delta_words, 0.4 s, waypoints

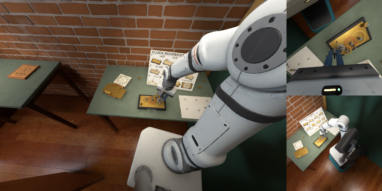R 142 555 352, 0 100 0, -83 1 55, 12. Base. Camera 708, 0 83 55, 100 0 0

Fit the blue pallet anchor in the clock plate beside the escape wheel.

R left 16 down 21 away 1 cw 16 close 12
